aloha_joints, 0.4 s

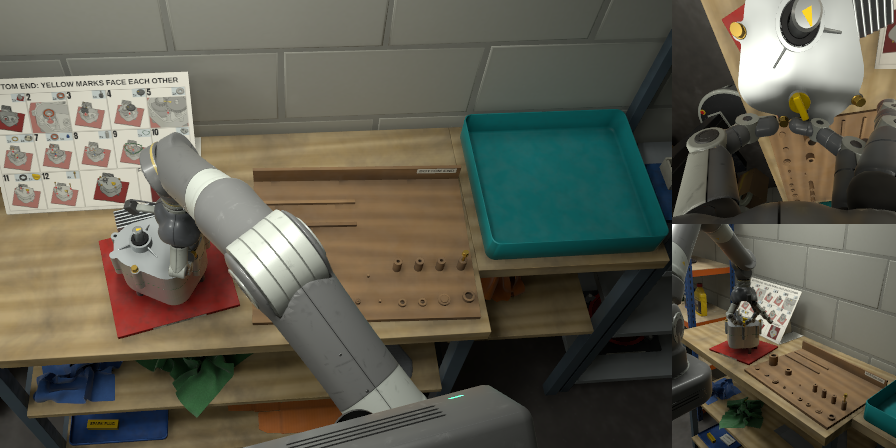R joints -39 44 -16 83 -3 63 23, 622 295 169, 1 0 -100, 93 -38 1, 12, tips 0 -19 157, 30 120 161, 0 17 160, -30 119 162. Torso joints 865. Base. Camera -160 240 1441, 52 -15 -84, -21 -98 4
[-0.675, 0.769, -0.286, 1.456, -0.056, 1.107, 0.408, 0.08, 0.000, -0.019, 0.157, 0.030, 0.120, 0.161, 0.000, 0.017, 0.160, -0.030, 0.119, 0.162, 0.865, 0.000, 0.000, 0.000]

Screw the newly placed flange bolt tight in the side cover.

[-0.678, 0.771, -0.292, 1.457, -0.050, 1.106, 0.425, 0.01, 0.000, -0.014, 0.157, 0.030, 0.125, 0.156, 0.000, 0.011, 0.159, -0.030, 0.125, 0.156, 0.865, 0.000, 0.000, 0.000]
